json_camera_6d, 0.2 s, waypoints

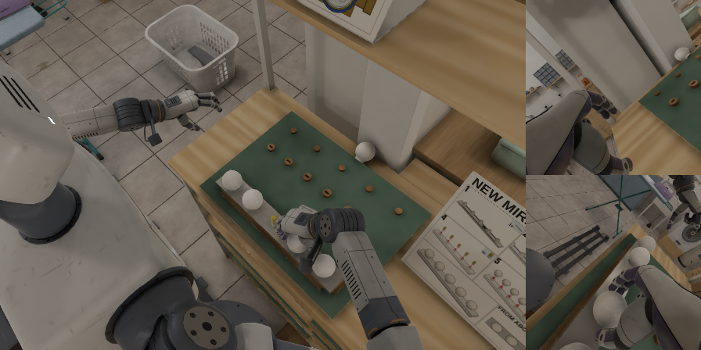R 87 163 1002, 13 51 85, -80 -45 40, 60, tips 15 9 124, 24 84 125, 6 84 125, -10 41 66, -21 39 60. L -160 -164 1162, 50 23 83, -72 65 25, 71, tips 15 -4 124, 23 -90 125, 6 -90 125, -10 -40 66, -21 -39 60. Base. Camera 1022, -12 -51 -85
{"right": {"position": [0.087, 0.163, 1.002], "rotation": [-0.585, 0.731, -0.353, -0.801, -0.449, 0.396], "gripper": 0.060, "thumb": [0.015, 0.009, 0.124], "index": [0.024, 0.084, 0.125], "middle": [0.006, 0.084, 0.125], "ring": [-0.010, 0.041, 0.066], "little": [-0.021, 0.039, 0.060]}, "left": {"position": [-0.160, -0.164, 1.162], "rotation": [0.483, 0.722, -0.496, -0.716, 0.651, 0.252], "gripper": 0.071, "thumb": [0.015, -0.004, 0.124], "index": [0.023, -0.090, 0.125], "middle": [0.006, -0.090, 0.125], "ring": [-0.010, -0.040, 0.066], "little": [-0.021, -0.039, 0.060]}, "base": [0.000, 0.000, 0.000]}

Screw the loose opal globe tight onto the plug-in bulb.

{"right": {"position": [0.086, 0.162, 1.002], "rotation": [-0.132, 0.854, -0.502, -0.985, -0.055, 0.165], "gripper": 0.061, "thumb": [0.015, 0.009, 0.124], "index": [0.024, 0.084, 0.125], "middle": [0.006, 0.085, 0.125], "ring": [-0.010, 0.041, 0.066], "little": [-0.021, 0.039, 0.059]}, "left": {"position": [-0.160, -0.164, 1.162], "rotation": [0.482, 0.722, -0.497, -0.715, 0.652, 0.252], "gripper": 0.071, "thumb": [0.015, -0.003, 0.124], "index": [0.024, -0.090, 0.125], "middle": [0.006, -0.090, 0.125], "ring": [-0.010, -0.040, 0.066], "little": [-0.021, -0.039, 0.060]}, "base": [0.000, 0.001, 0.000]}
